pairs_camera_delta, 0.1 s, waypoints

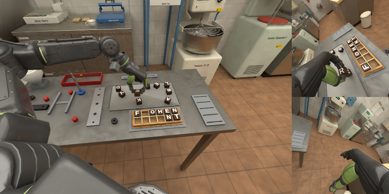R 533 49 148, 0 69 73, 45 -65 62, 96, tips 15 -12 123, 21 106 124, 4 106 125, -13 107 122, -28 104 102. L -39 -31 569, -7 74 67, -98 6 -17, 24, tips 15 -26 124, 24 -65 126, 7 -66 126, -10 -41 58, -22 -41 53. Base. Head 27 47. Camera 490, 0 -69 -73

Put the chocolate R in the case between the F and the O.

R: position x=+0 y=+0 z=+0 rotation rx=+0.0 ry=+0.0 rz=+0.0 | L: position x=+3 y=+6 z=-6 rotation rx=-0.6 ry=-7.2 rz=-7.3 grip=-14 thumb thumb_x=+1 thumb_y=-8 thumb_z=-2 index index_x=-1 index_y=+5 index_z=-1 middle middle_x=+0 middle_y=+3 middle_z=-1 ring ring_x=+0 ring_y=+0 ring_z=+0 little little_x=+1 little_y=+1 little_z=+1 | base forward=+0 left=+0 turn_left=+0.0 | head pan=-0.3 tilt=+0.0
